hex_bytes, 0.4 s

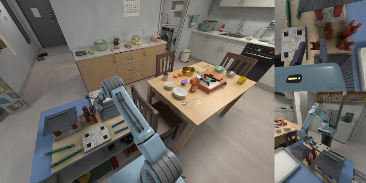R -377 653 539, -66 60 -45, -57 -1 82, 41. Base. Camera 808, 0 65 76, 100 0 0

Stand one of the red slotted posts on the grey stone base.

7A97F185A7D38018266E4800800800
